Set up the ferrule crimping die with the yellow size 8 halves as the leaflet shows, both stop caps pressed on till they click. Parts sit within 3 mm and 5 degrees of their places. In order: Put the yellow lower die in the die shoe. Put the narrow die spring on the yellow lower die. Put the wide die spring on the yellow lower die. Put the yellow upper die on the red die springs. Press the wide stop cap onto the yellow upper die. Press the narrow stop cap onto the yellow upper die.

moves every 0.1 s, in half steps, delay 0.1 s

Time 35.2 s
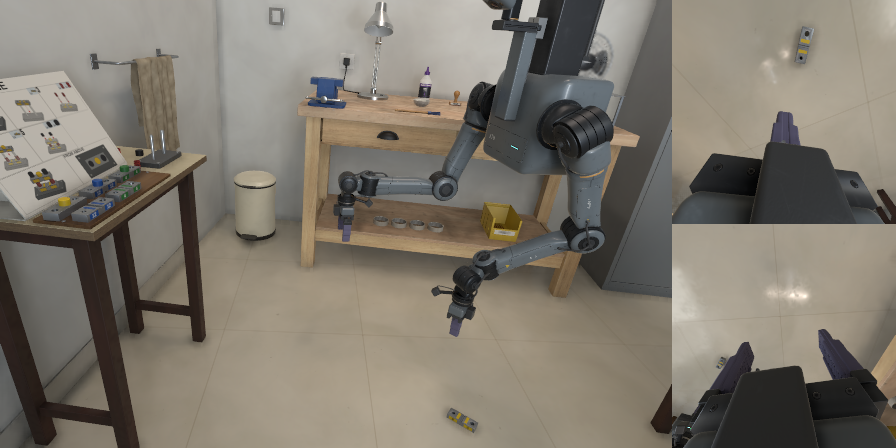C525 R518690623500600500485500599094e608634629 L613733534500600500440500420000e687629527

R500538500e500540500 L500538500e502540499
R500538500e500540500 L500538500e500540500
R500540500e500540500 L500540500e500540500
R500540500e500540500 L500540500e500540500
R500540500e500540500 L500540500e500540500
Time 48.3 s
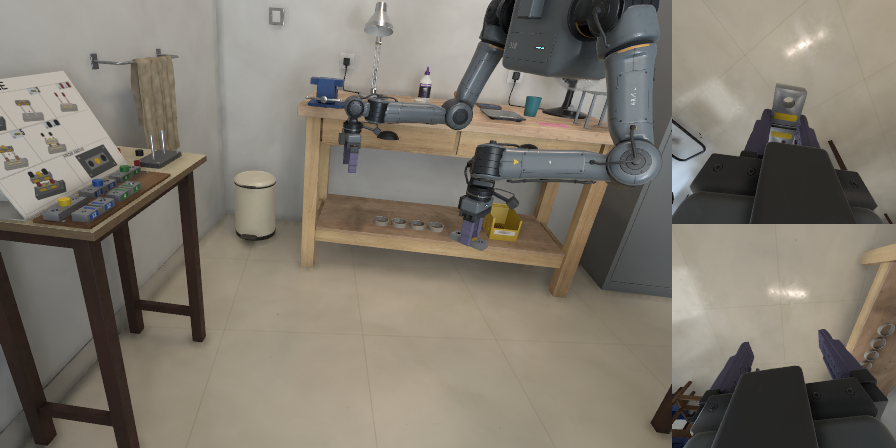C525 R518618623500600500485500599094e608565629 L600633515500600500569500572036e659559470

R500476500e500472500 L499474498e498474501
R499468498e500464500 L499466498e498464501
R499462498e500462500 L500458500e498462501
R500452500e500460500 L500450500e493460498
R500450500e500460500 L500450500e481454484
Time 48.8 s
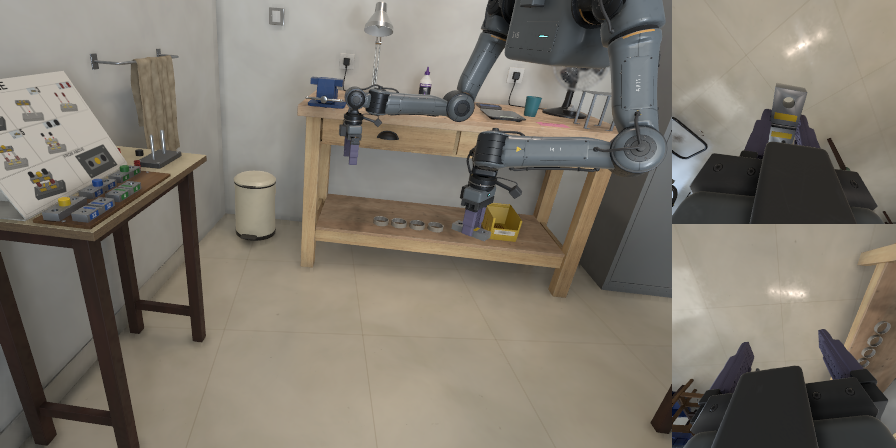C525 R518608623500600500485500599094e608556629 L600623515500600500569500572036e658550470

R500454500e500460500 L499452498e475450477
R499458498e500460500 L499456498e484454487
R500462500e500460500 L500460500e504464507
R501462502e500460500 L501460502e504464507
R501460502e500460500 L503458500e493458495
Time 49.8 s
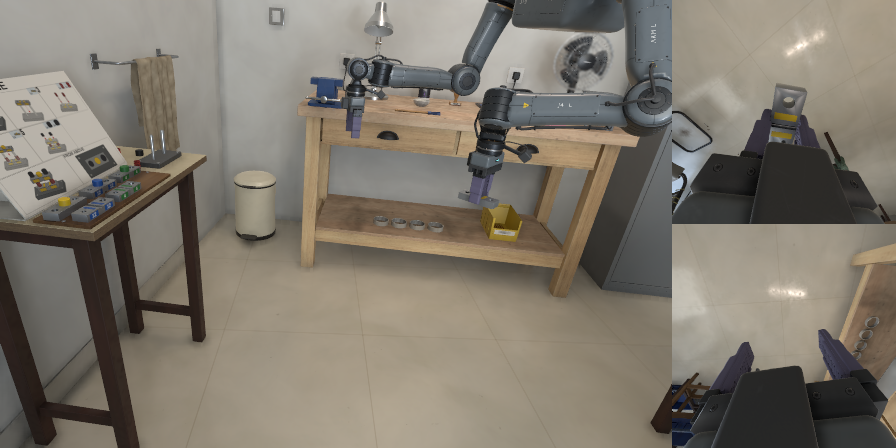C525 R518585623500600500485500599094e608534629 L599600515500600500570500572036e656526467

R500462500e500460500 L500460500e498460501
R500458500e500460500 L503456500e491456492
R499460498e500460500 L499458498e500460500
R499462498e500460500 L499460498e502464506
R500462500e500460500 L501460502e498462501
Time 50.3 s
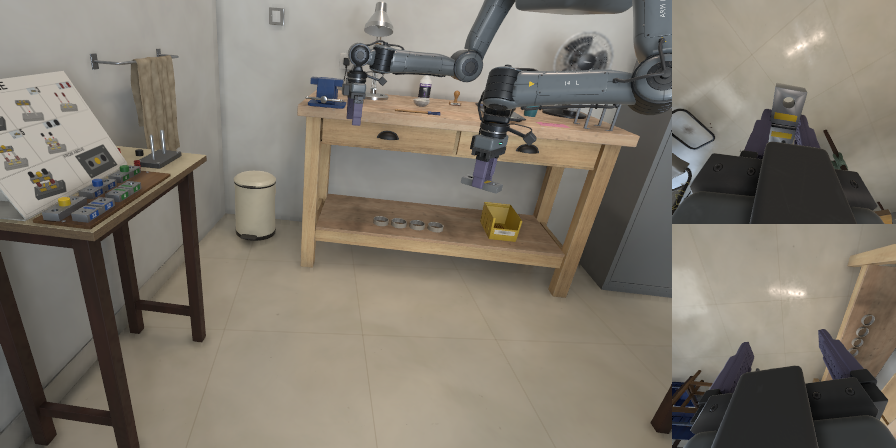C525 R518575623500600500485500599094e608523629 L600589515500600500569500572036e656516468

R500460500e500460500 L500460500e501462504
R500460500e500460500 L499458498e500462503
R500462500e500460500 L500458500e500462503
R500460500e500460500 L499458498e495458497
R500460500e500460500 L502458499e498460501
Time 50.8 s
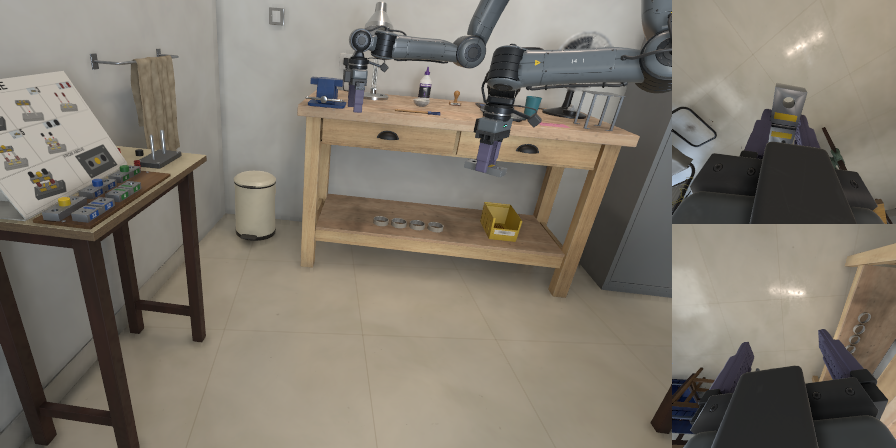C525 R518564623500600500485500599094e608511629 L600578515500600500569500572036e656505468

R500464500e500460500 L499462498e510468515
R500470500e500460500 L501470502e518470521
R500480500e500468500 L500478500e512472511
R499490498e500484500 L499486498e504484502
L500494497
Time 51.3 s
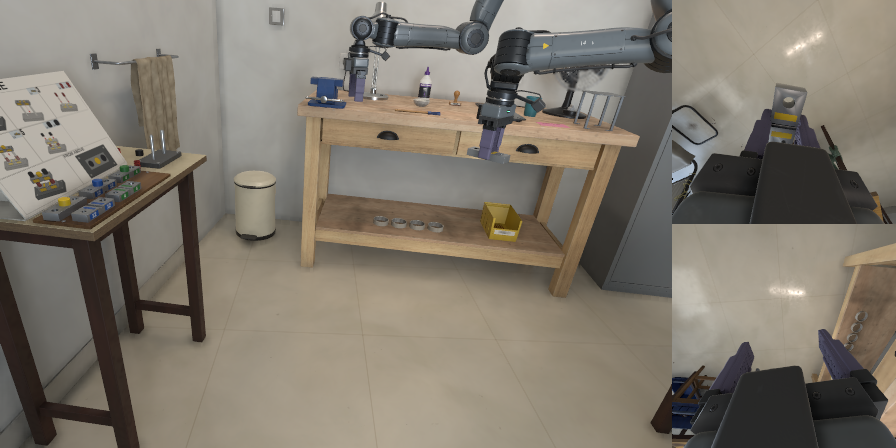C525 R518557623500600500485500599094e608503629 L599571515500600500569500572036e659498470

hold
L500496500
hold
R500498500
B501500499
B505501497
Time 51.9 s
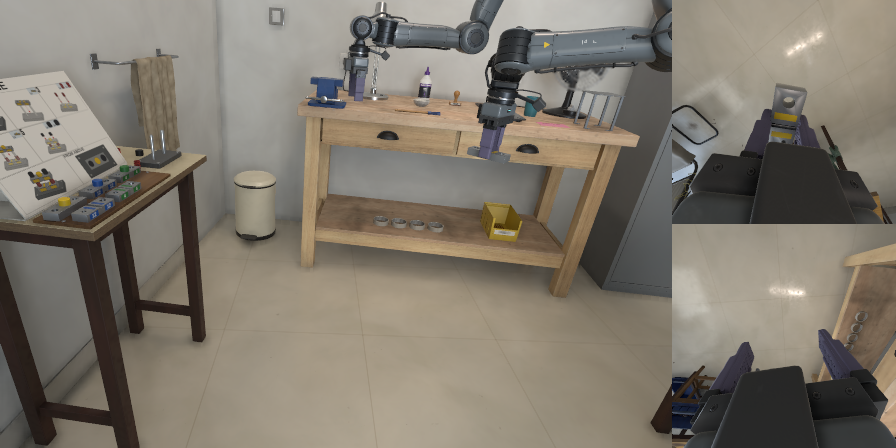C525 R518557623500600500485500599094e608503629 L599571515500600500569500572036e659497470

B510503494
B515505491
B520506488
B525507485
B529508483
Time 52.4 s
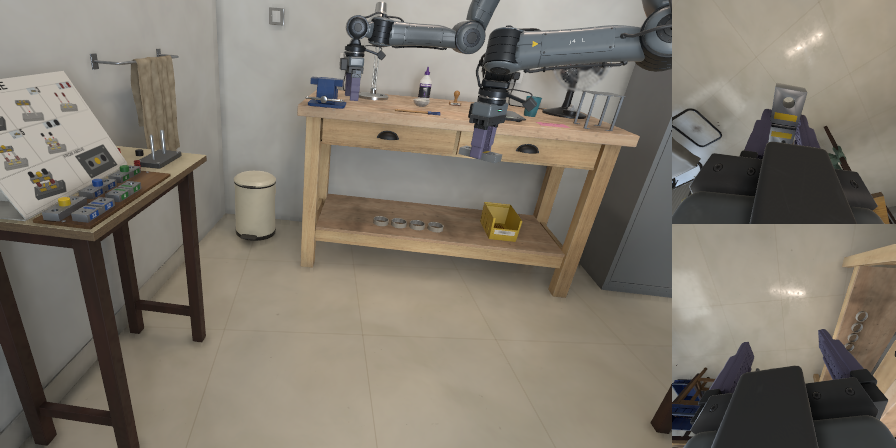C525 R513557624500600500489500599094e602503627 L591571513500600500572500570036e646497466

B534509480
B538511477
B542512474
B547512472
B551513470
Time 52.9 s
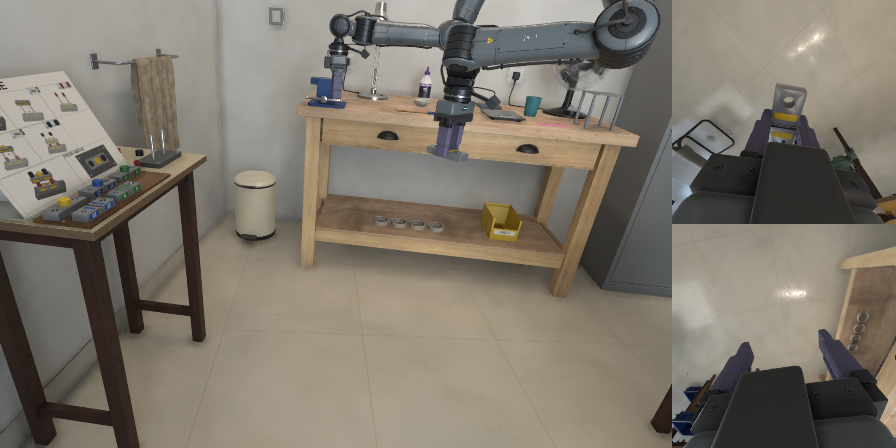C525 R500557627500600500496500600094e590503623 L569571511500600500577500564036e623497460

B554514468
B556515466
B559516464
B562516462
B565516461
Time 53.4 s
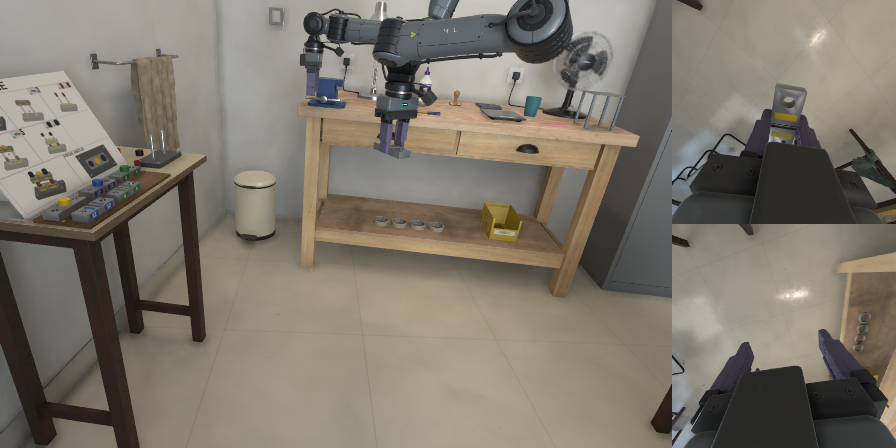C525 R476557636500600500511500599094e563503619 L528571511500600500585500552036e569497453

B566517460
B567518459
B569518459
B570518458
B571517458
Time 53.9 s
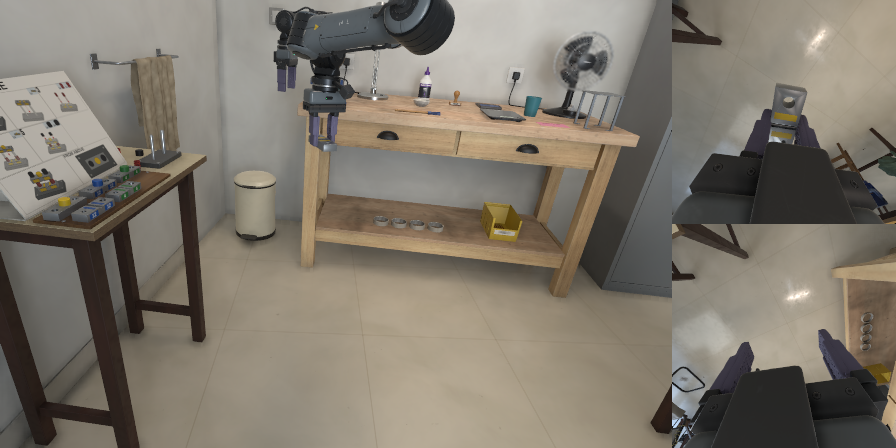C525 R452557649500600500526500597094e535503619 L484571518500600500592500538036e514497454

B571518458
B570518458
B569518458
B568517459
B567517460
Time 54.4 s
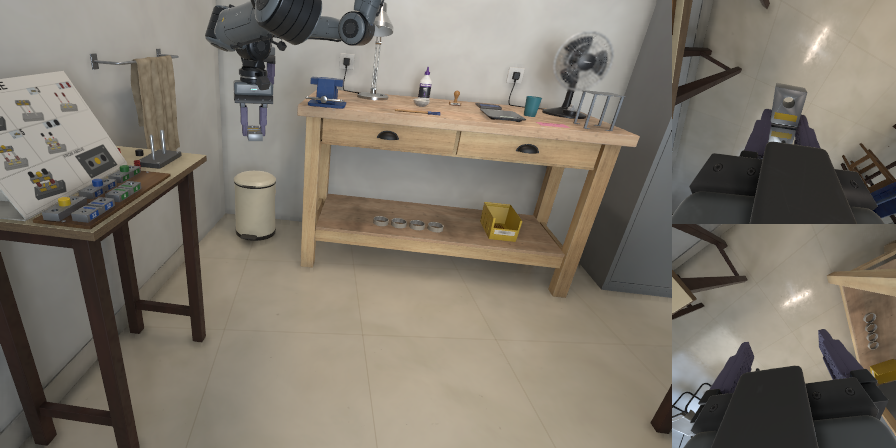C525 R429557667500600500541500591094e506503624 L439571532500600500597500523036e459497464

B565517460
B563516462
B560515464
B558515465
B555515467
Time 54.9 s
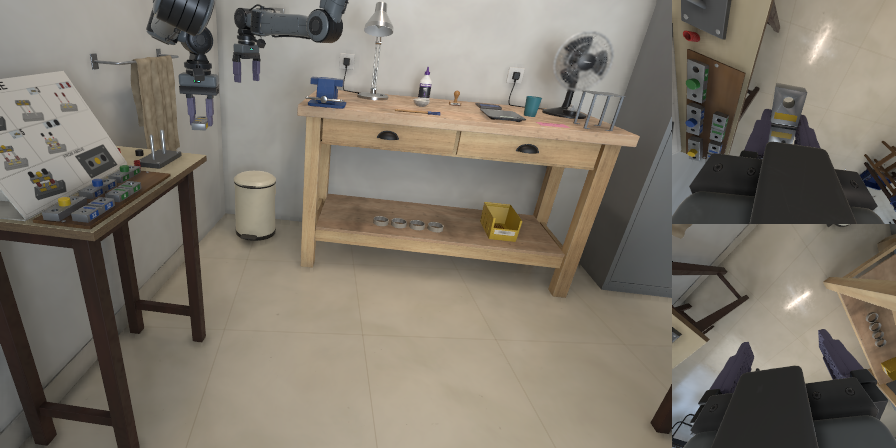C525 R414557685500600500553500585094e486503630 L405571550500600500600500509036e421497477

B551514469
B547513471
B544512473
B540511476
B536510479
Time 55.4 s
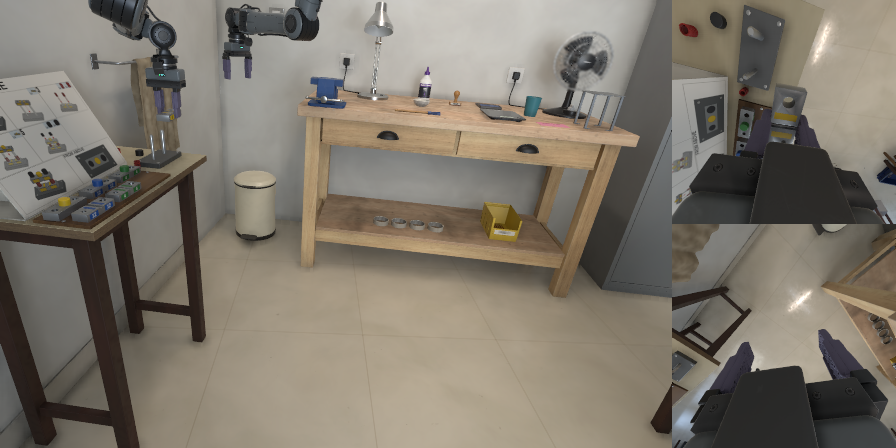C525 R401557703500600500564500577094e465503640 L375571570500600500600500497036e379497497

B531508482
B526507484
B521506487
B516505490
B511503493
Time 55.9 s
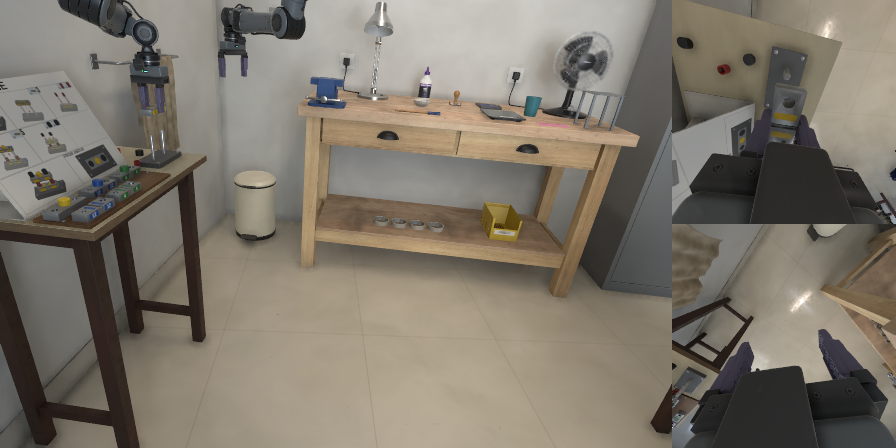C525 R395557712500600500568500573094e456503646 L361571581500600500600500490036e362497508

B506502496
hold
hold
hold
hold
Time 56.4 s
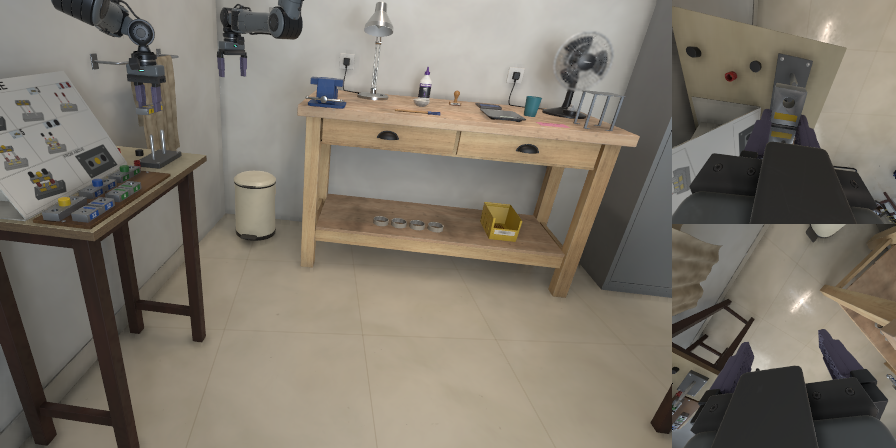C525 R395557713500600500569500572094e455503646 L359571583500600500599500489036e360497509

hold
L506520500500502500500
L513544502
L514550501
L508544501
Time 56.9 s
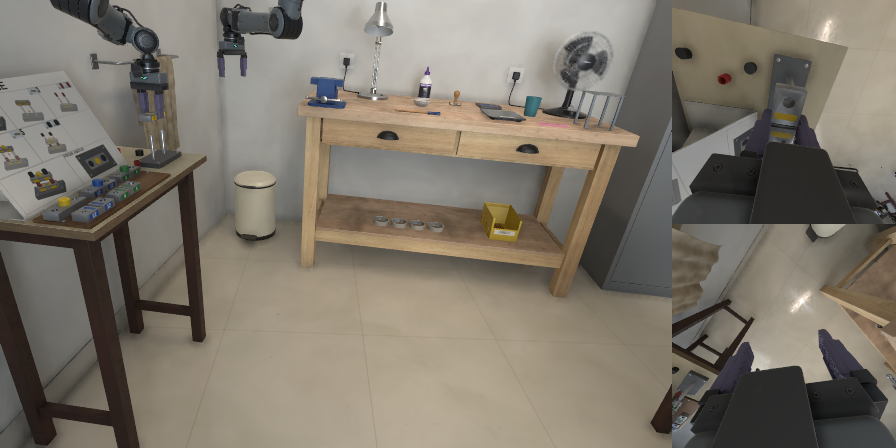C525 R395557714500600500569500572094e455503646 L361579583500600500599500488036e360496507

L502532499
L500520500
L500508500
hold
hold
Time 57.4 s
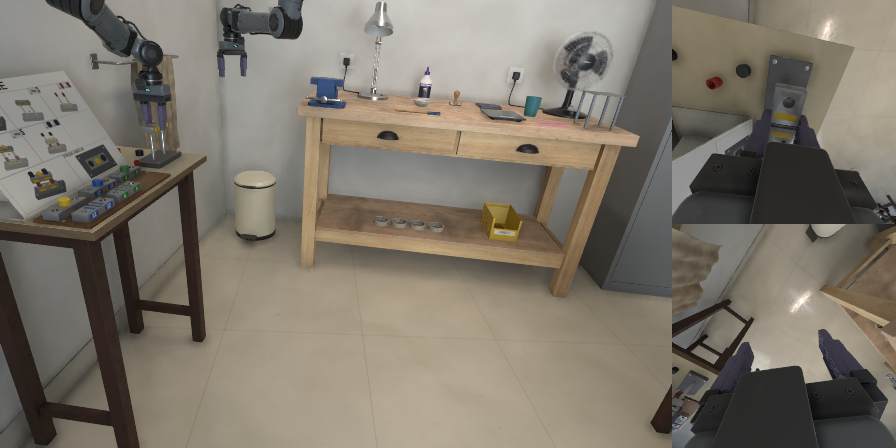C525 R395557714500600500569500572094e455503646 L362584583500600500599500488036e358495507

L500504497
L500510497
L500514500
L500516500
L500524500
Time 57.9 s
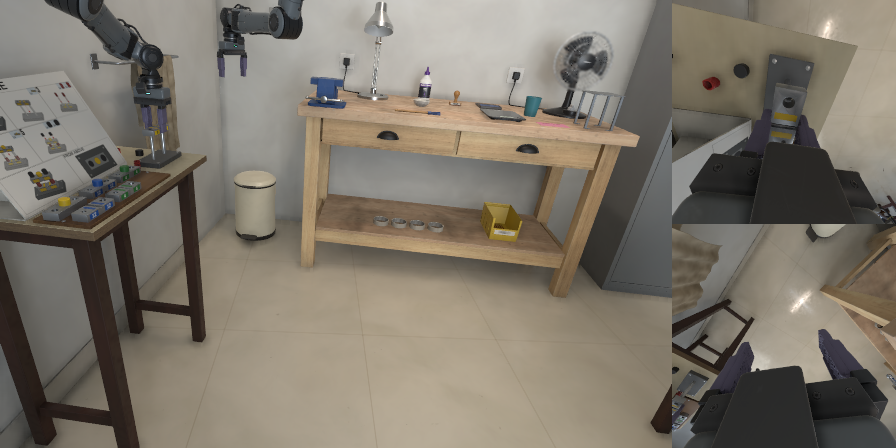C525 R395557714500600500569500572094e455503646 L362588583500600500599500488036e357495507

L500538500500502500500
L500550500
L500556500
L500550500
L500538500
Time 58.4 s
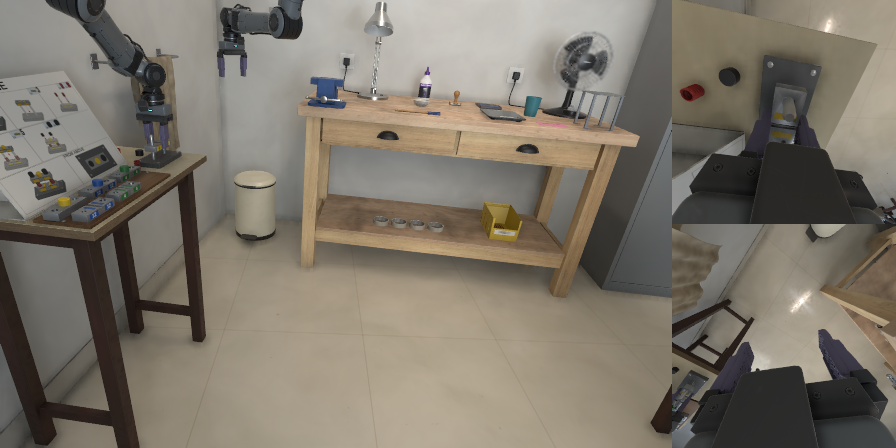C525 R395557714500600500569500572094e455503646 L362601583500600500599500488036e356496510

L500524500
L500514500
L498506501
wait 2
L499504498500500500511
hold
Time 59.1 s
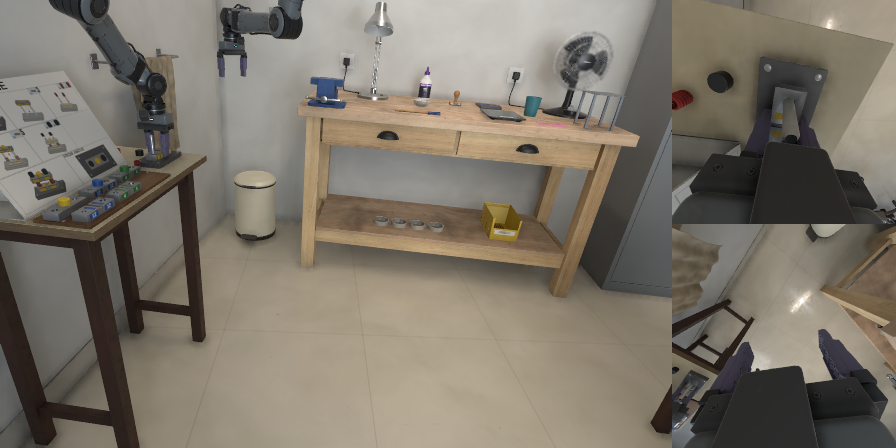C525 R395557714500600500569500572094e455503646 L362606583500600500599500487036e357497513

hold
hold
hold
hold
L500488500
L500468500
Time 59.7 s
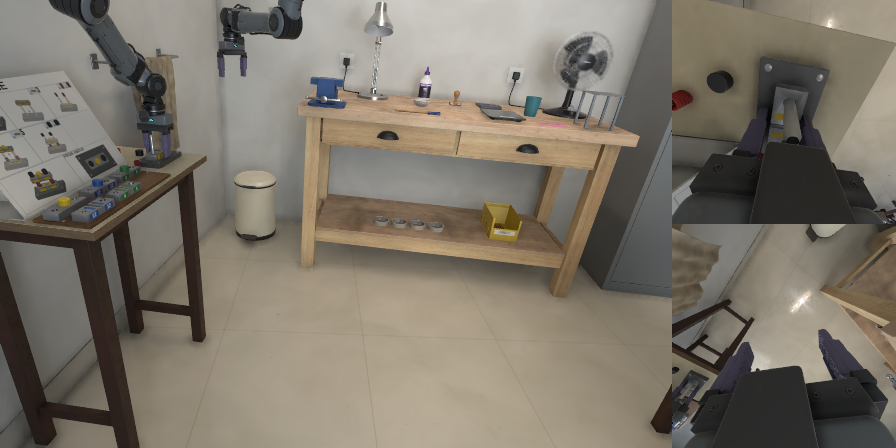C525 R395557714500600500569500572094e455503646 L362606583500600500599500488047e357497513

L500450497
L499440496
L496436483500500500488
L487434464
L482444445
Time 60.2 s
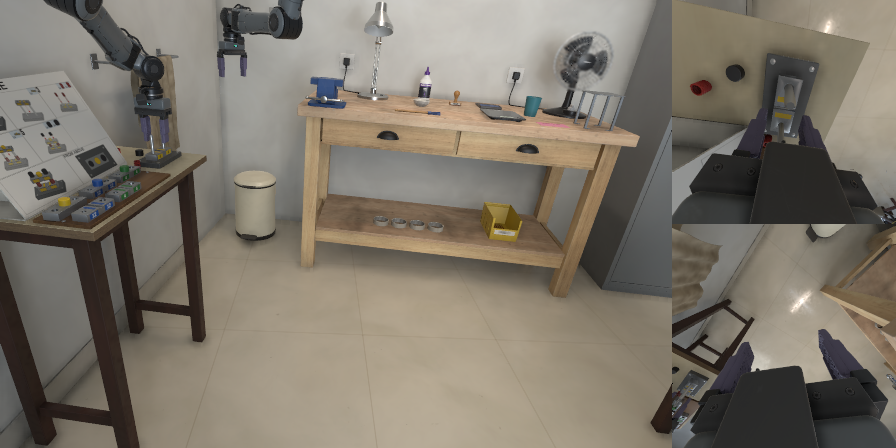C525 R395557714500600500569500572094e455503646 L361593582500600501599500488047e356495506

L477462433
L478486434
L481512440
L485536455
L488558468
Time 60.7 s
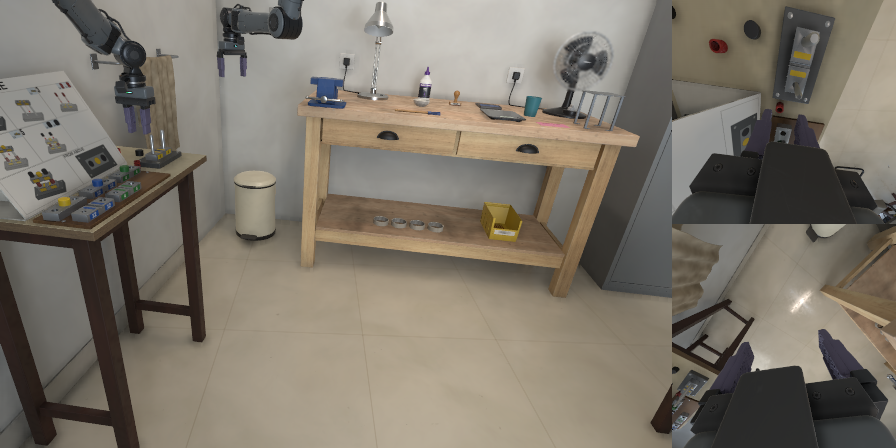C525 R394557714500600500569500572094e455503646 L356585565500600500599500487035e353485492

L493564480
L498552491
L500532497
L500514500
hold
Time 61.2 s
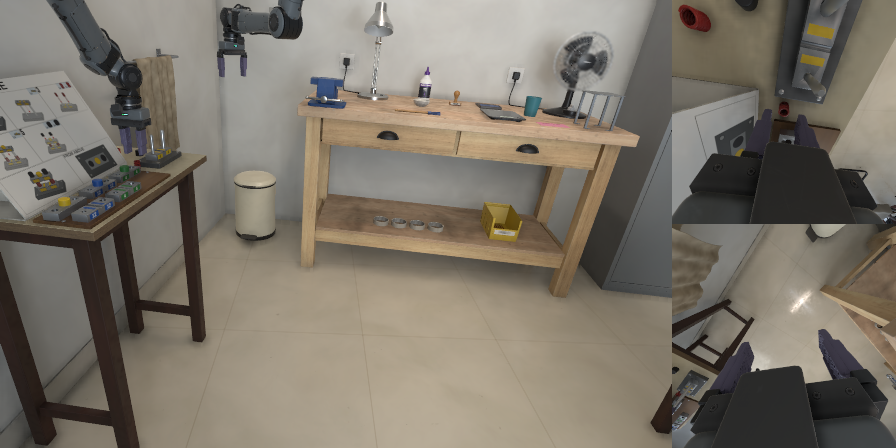C525 R395557714500600500569500572094e455503646 L354599560500600500599500488035e354486494

hold
hold
L500518497
L500536497
L500538500500498500500
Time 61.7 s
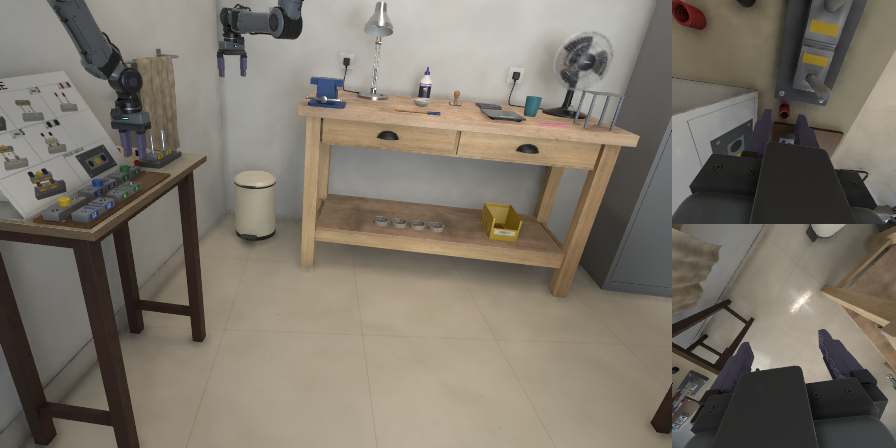C525 R394557714500600500569500572094e455503646 L354602560500600500599500488035e354487494

L501532502
L500518500
L500506500
hold
L500500500500500500465
hold
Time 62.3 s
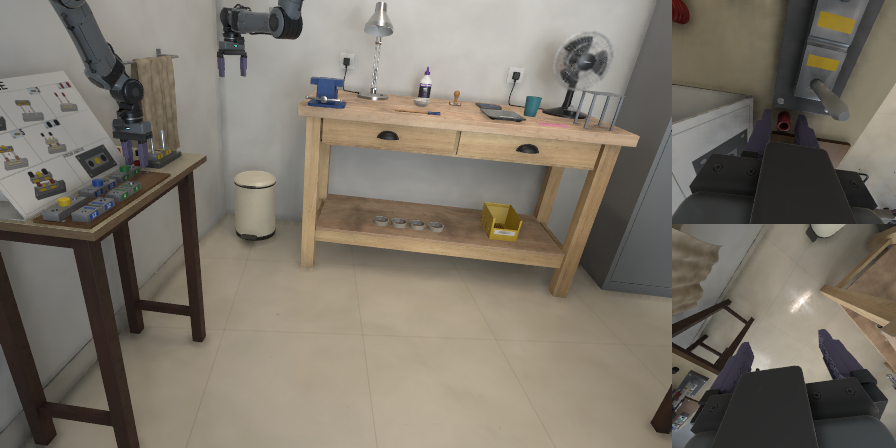C525 R394557714500600500569500572094e455503646 L354608560500600500599500488035e355490498

hold
hold
hold
hold
L500496500
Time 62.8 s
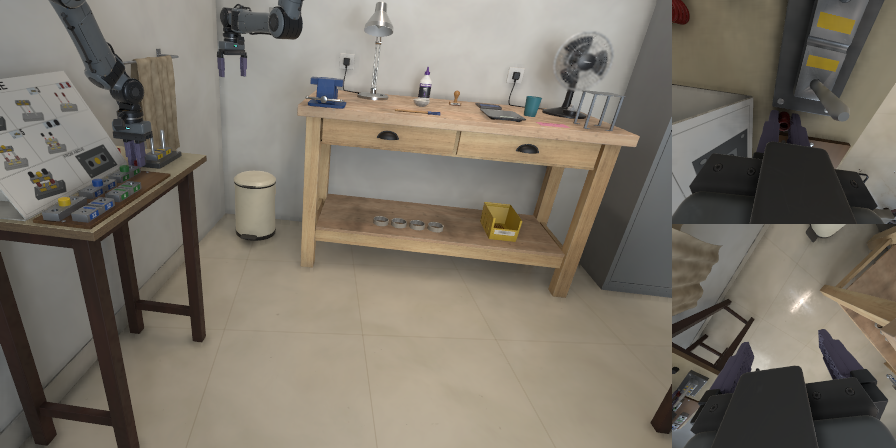C525 R394557714500600500569500572094e455503646 L354608560500600500599500488017e355490498

L500478500500498500500
L500458500500492500500
L501448504498484501500e494484481
L504444507499476498500
L506442513499468498500
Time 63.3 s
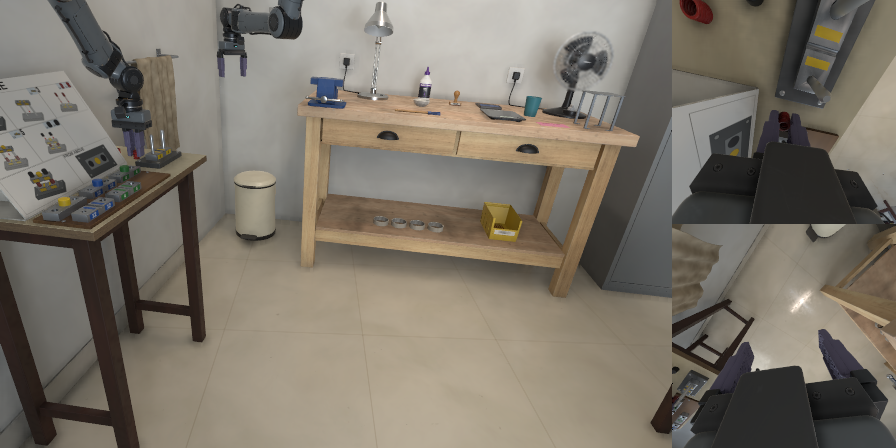C525 R394557714500600500569500572094e455503646 L354598561500600500600500497017e354487494

L509440516500464500500
L512444527500464500500
L514450532500466500500
L517462538500470500500
L518474540500476500500
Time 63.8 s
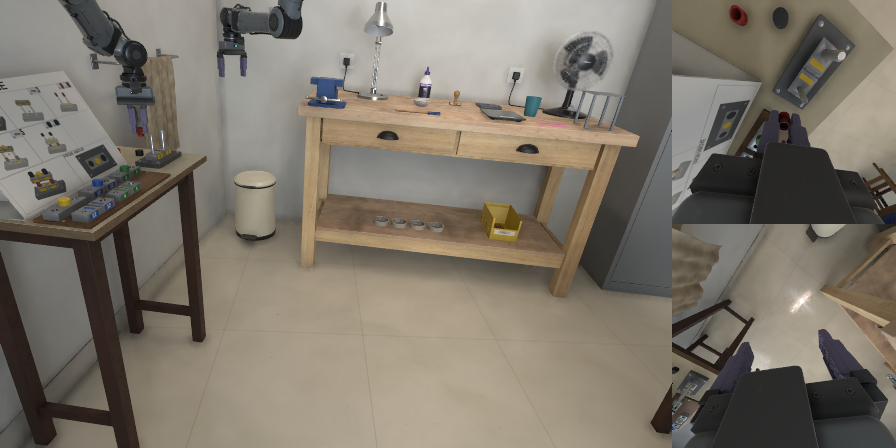C525 R394557714500600500569500572094e455503646 L357583567500600500596500530017e360488491

L517492538500484500500
L513508531500492500500
L507508518
L502502506
hold
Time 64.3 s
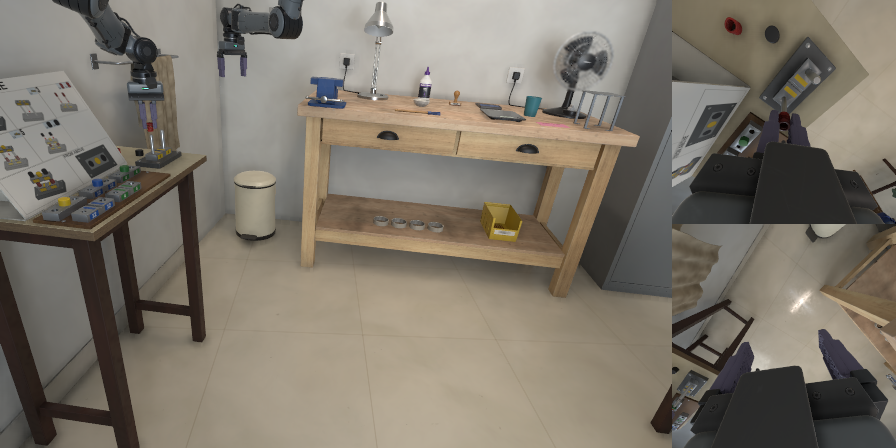C525 R395557714500600500569500572094e455503646 L361582575500600500592500539017e366493497

hold
L502508499
L500516497
L500516497
L500516500
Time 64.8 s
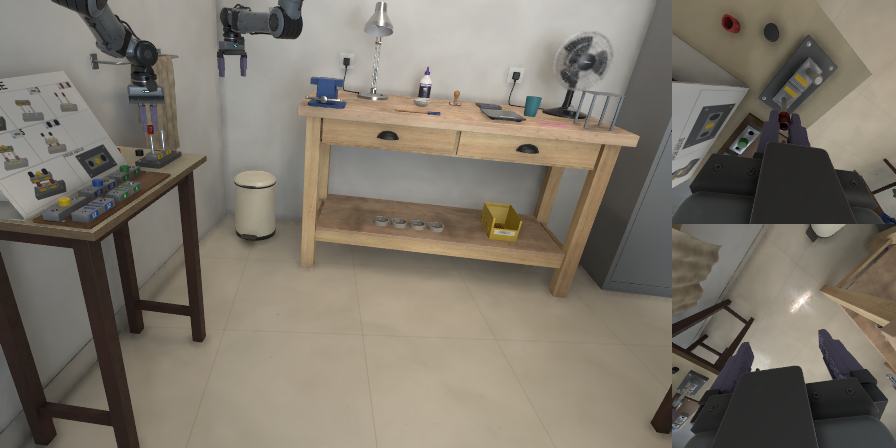C525 R395557714500600500569500572094e455503646 L361585574500600500592500539017e365493497

L501528502
L500542500
L500550500
L500550500
L500540500
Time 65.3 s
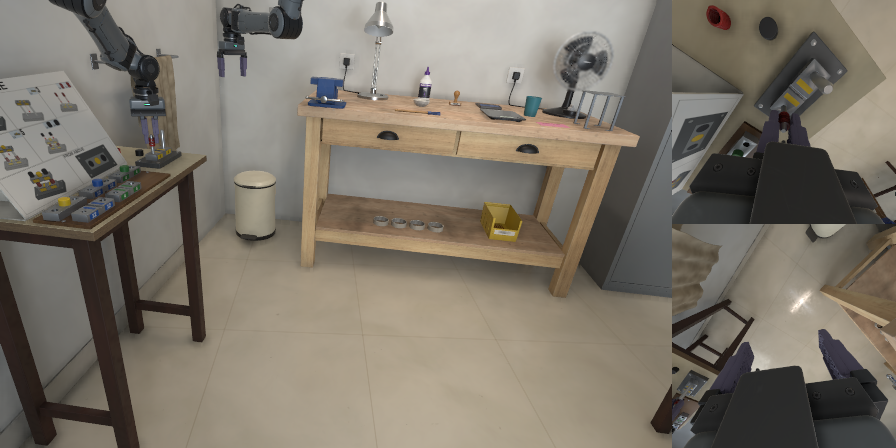C525 R394557714500600500569500572094e455503646 L361595575500600500592500539017e363494500

L500526500
L500512500
hold
hold
L500502500500500500511
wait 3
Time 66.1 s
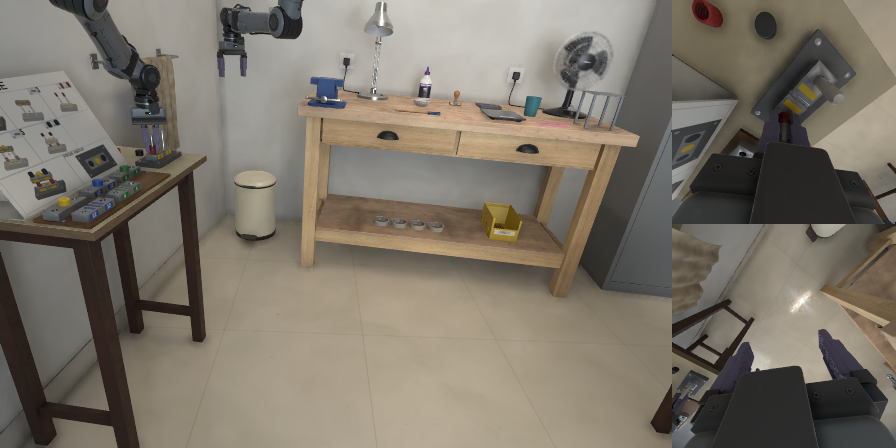C525 R394557714500600500569500572094e455503646 L361600575500600500592500539021e363495502

hold
hold
L499488498
L500466500
L501448502500498500500
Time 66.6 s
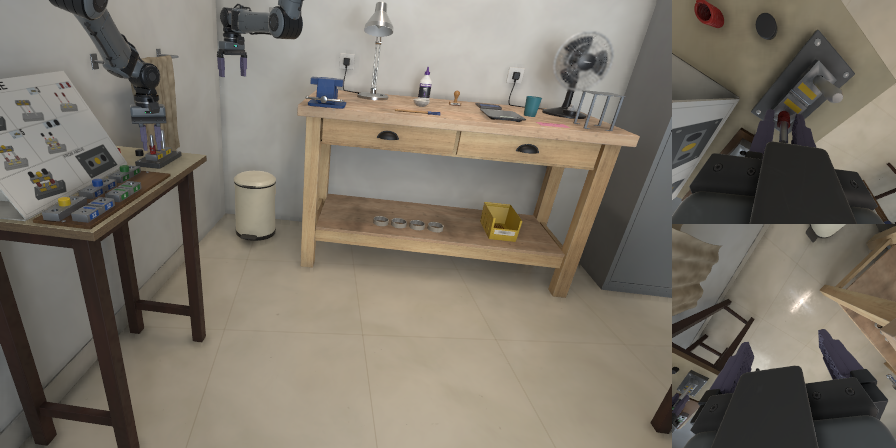C525 R394557714500600500569500572094e455503646 L361596574500600500592500539028e363494500

L502436509500496500500
L492440515499494498510e515508503
L473458523499492498500e513516521
L448480528498488501500
L428500530498484501500
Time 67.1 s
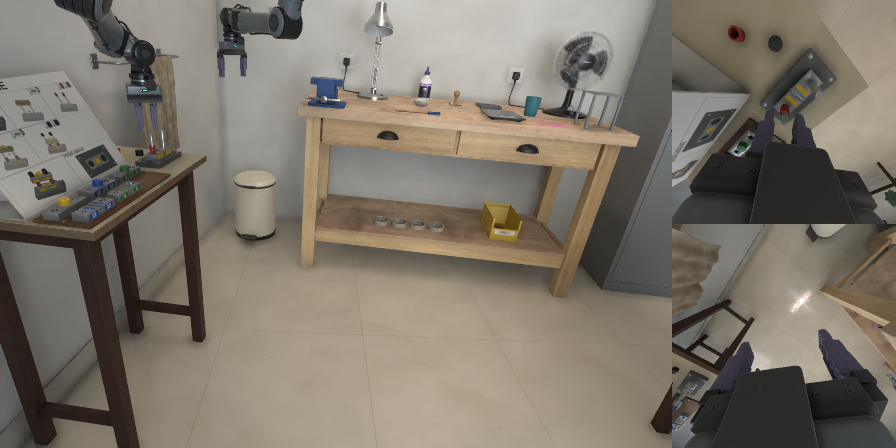C525 R394557714500600500569500572094e455503646 L355584579500600500589500546038e366496503

L412516530500482500500
L404528529500482500500
L409538525500482500500
L422548522500484500500
L441550514500488500500
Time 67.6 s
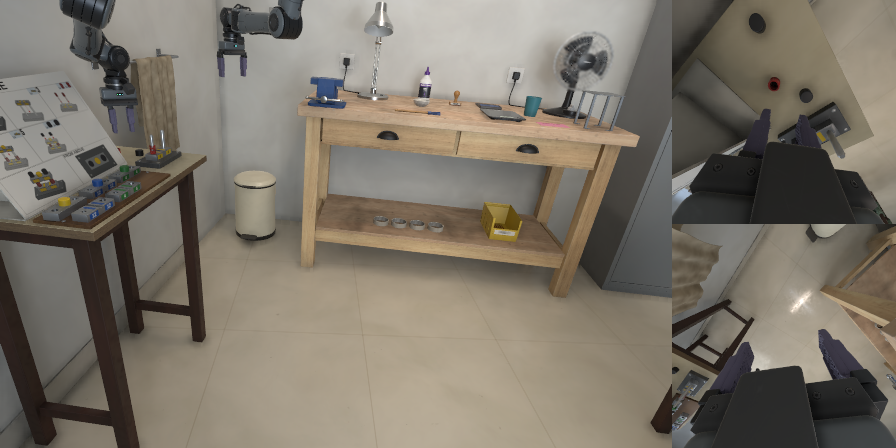C525 R394557714500600500569500572094e455503646 L333591586500600500581500559038e360499514

L464546507
L486532502
L497514500
L500502500
hold
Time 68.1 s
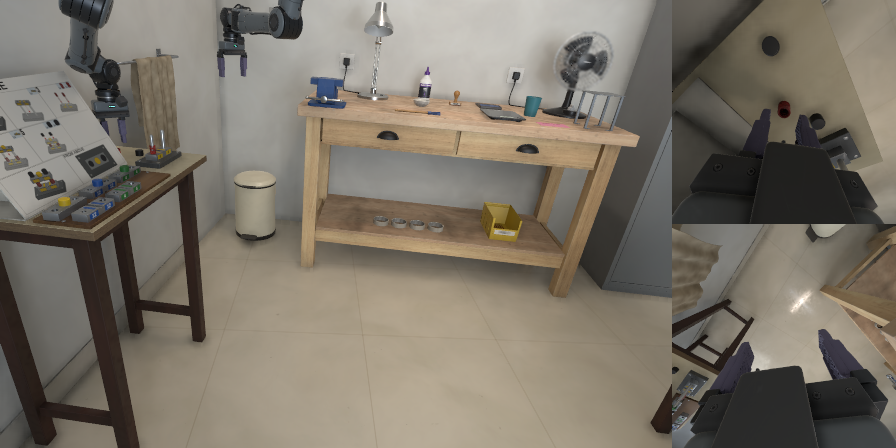C525 R394557714500600500569500572094e455503646 L326599588500600500579500562038e356499522

hold
L500518500
L501536502
L501540502
L500534500
L500518500
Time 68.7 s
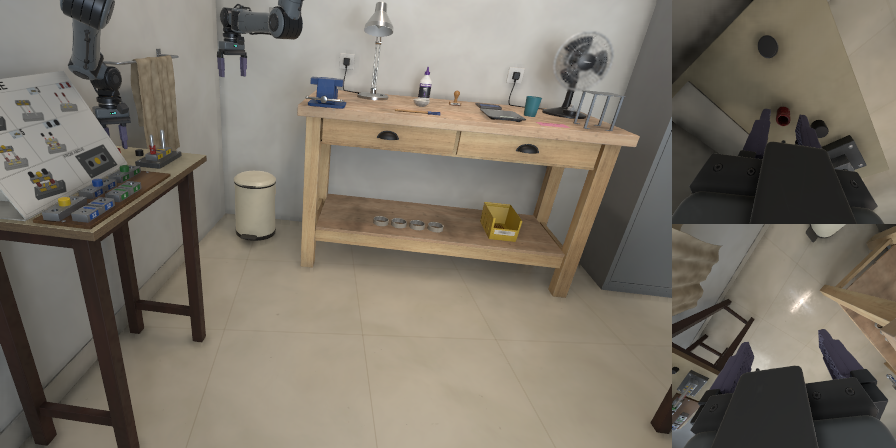C525 R395557714500600500569500572094e455503646 L326607588500600500579500562038e355500525

L500504500
hold
L500500500500500500462
L500500500
hold
hold
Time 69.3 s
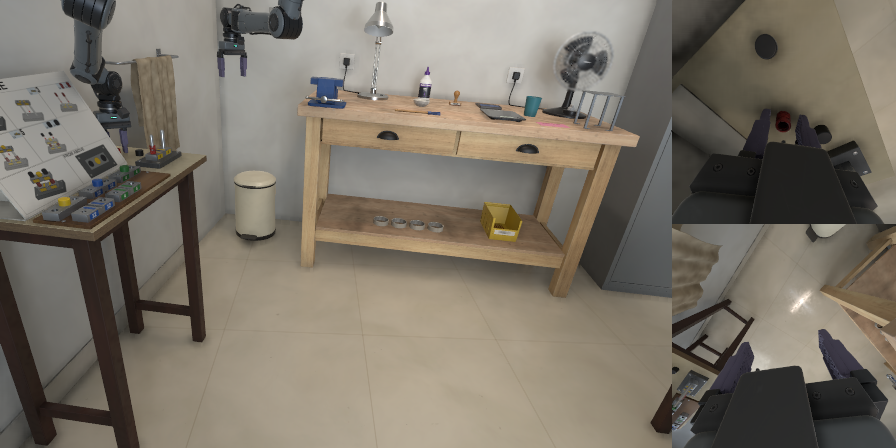C525 R395557714500600500569500572094e455503646 L326608588500600500579500562037e355500526

hold
hold
L500496500
L503478500500498500500
L507454502500494500500
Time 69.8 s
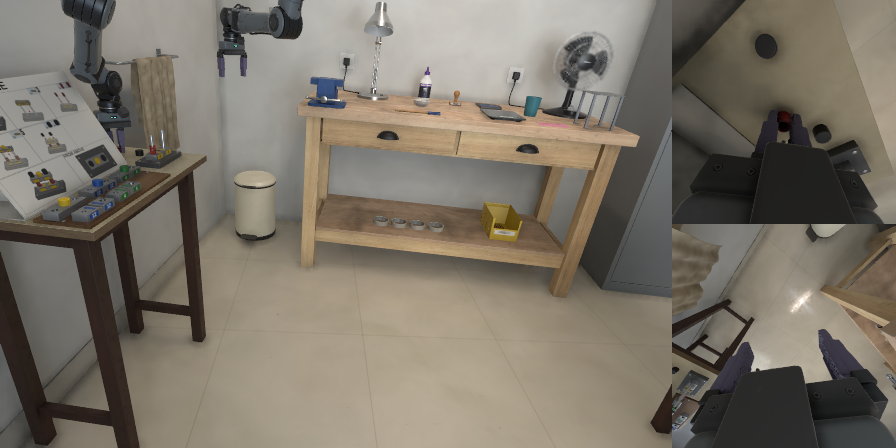C525 R394557714500600500569500572094e455503646 L327606588500600500578500562020e356500524

L518434503500486500500
L531426502500476500500
L551428504500468500500
L566434507499464498500
L580448508499462498500
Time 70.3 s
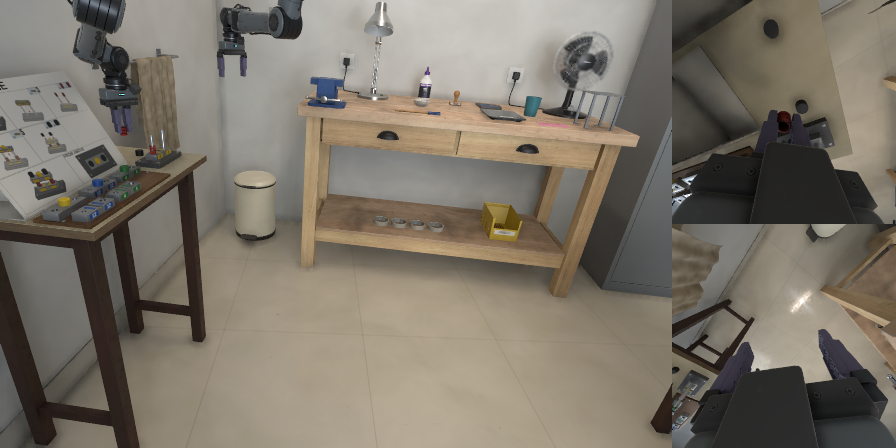C525 R394557714500600500569500572094e455503646 L337587589500600500561500579020e369502517

L587462510498462501500
L590476510498468501500e557502483
L586488508500474500500e534496479
L566502507502484499500e510494478
L548512504502494499500
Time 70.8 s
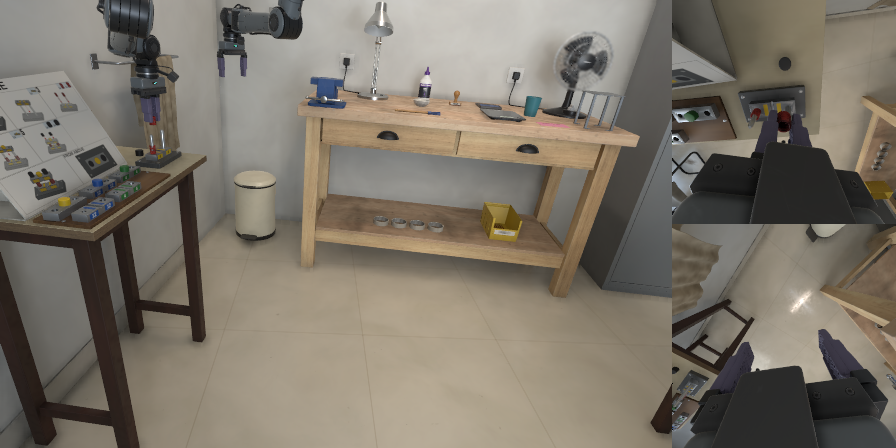C525 R395557714500600500569500572094e455503646 L360581591500600500538500593020e382503512

L524508503500498500500
hold
hold
hold
L500508500
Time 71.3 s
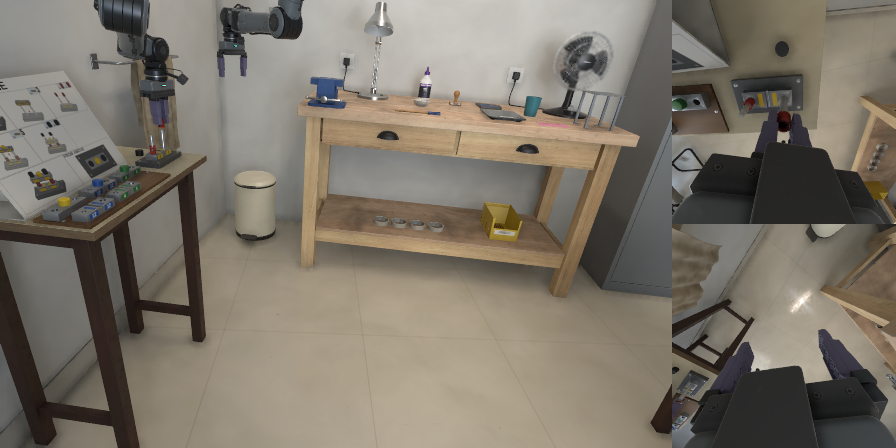C525 R394557714500600500569500572094e455503646 L363582592500600500537500593020e381502511

L500514500
L500514500
L500516500
L500530500
L500542500
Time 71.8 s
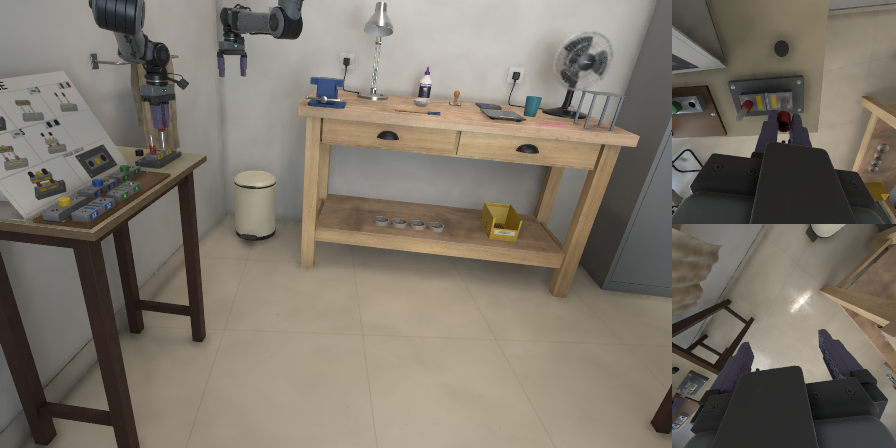C525 R395557714500600500569500572094e455503646 L363588592500600499537501593020e377502512

L500548503502500499500
L500550500
L500540500
L500526500
L500514500
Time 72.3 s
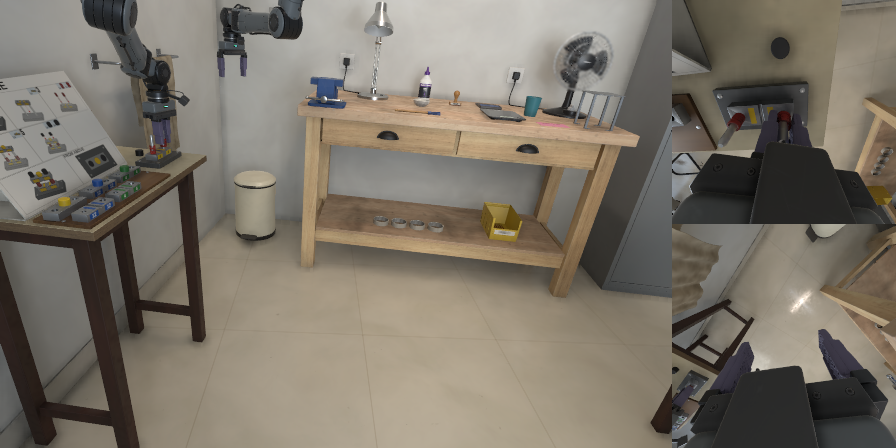C525 R395557714500600500569500572094e455503646 L363599592500600500537500593020e372502514

hold
hold
L500502500500500500511
hold
hold
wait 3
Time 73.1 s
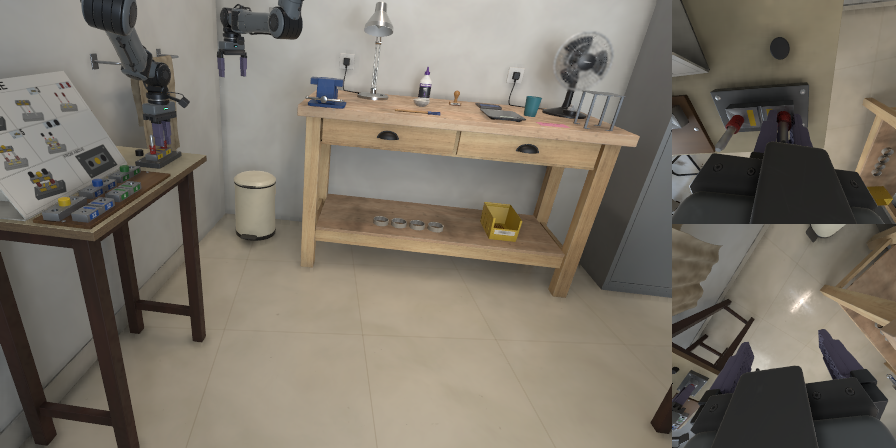C525 R394557714500600500569500572094e455503646 L363600592500600500537500593028e372502515

L500488500
L502468499
L502448499
L501434502e529500488
L498436491500500500523e535500486
